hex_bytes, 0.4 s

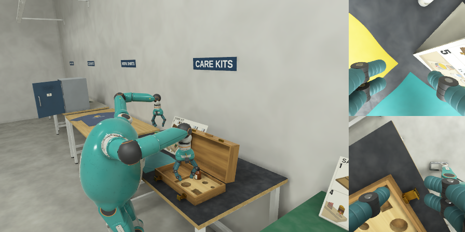R 30 572 1065, 0 100 0, -99 0 -14, 39, tips 0 -29 145, 12 28 147, -12 28 147. L -156 569 1980, 3 100 3, 96 -2 -27, 48, tips 0 33 146, 12 -32 147, -12 -32 147. Base. Camera 775, -1 24 97, 100 4 0

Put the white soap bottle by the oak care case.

800800800800800800AF2800800800800800800800800800CA881D9E083679E7819E4800800800800800800800800800800800800
